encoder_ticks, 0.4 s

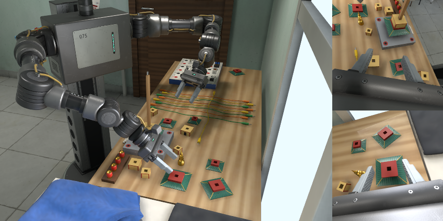R joints 88 20 -110 82 -23 -17 -73, 714 -41 79, 59 47 -66, 62 -79 -1, 66. L joints 88 64 -93 119 -41 15 -108, 484 218 159, 16 -73 -66, -98 -22 0, 67. Torso joints 652. Base. Camera 1326 -550 762, -68 53 -51, 62 79 1
3045,2281,799,2981,1786,1852,1218,66,3049,2779,990,3403,1584,2214,820,67,652,0,0,2048

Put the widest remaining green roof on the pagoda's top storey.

3035,2233,809,2934,1755,1819,1263,66,3049,2779,990,3397,1579,2222,810,67,652,0,0,2048
